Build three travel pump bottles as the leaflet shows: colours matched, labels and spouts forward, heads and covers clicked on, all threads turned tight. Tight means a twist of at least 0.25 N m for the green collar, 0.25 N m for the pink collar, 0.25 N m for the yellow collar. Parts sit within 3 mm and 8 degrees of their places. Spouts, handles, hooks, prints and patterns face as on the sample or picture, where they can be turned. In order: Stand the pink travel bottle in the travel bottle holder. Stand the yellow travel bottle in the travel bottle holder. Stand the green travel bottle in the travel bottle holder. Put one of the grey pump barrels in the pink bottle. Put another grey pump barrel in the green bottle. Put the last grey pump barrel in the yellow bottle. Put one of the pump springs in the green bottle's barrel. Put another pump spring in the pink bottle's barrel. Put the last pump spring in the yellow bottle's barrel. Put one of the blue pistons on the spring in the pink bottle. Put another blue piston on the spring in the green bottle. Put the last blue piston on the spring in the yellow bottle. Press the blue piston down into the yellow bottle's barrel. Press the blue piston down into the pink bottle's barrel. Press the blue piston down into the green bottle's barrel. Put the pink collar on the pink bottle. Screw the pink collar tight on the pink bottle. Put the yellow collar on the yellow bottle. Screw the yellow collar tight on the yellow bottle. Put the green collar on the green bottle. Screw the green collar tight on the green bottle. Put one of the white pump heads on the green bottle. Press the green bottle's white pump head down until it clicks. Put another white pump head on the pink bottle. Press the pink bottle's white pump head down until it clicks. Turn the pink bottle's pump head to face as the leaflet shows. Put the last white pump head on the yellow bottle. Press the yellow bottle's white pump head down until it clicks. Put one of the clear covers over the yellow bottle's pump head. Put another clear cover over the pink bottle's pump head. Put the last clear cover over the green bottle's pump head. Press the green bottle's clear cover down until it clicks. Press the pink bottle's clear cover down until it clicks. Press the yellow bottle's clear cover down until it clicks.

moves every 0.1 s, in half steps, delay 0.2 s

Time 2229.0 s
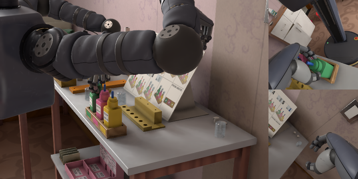C520 R541566523500600500578500562037t515521625i524573625m506573625r490540566l479539560e520543430 L467617584500600501517499599037t515479624i524427625m507427626r490460565l478460557e405550637

L498498499500412498500l500501501e447448501
L500500498500422500500l500501501
L501498498500438500500e491426482
L501498498500456498500e508426473
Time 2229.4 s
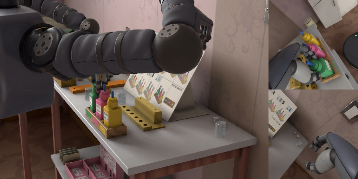C520 R540566523500600500578500562037t515521625i524573625m506573625r490540566l479539560e520543430 L467617585500600501448499585037t515479624i524427625m507427626r490460566l478460558e390543640

L500500500500466500500l501500501e518422467
L500500500500468500500e527424460
L498500500500468500500e522440466
L498500499498470500500
